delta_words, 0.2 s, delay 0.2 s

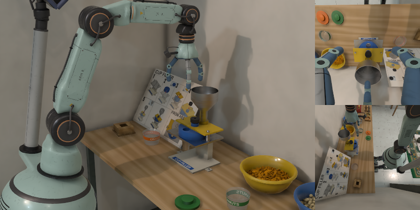R 108 455 1522, 0 100 -2, -7 2 100, 126, tips 0 -71 147, 61 36 146, -61 36 147. Base. Camera 1584, 0 34 94, 100 1 0

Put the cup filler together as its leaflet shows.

R left 2 near 1 tipaway 0 open 1t500500500i501501500m500500499 B500500500
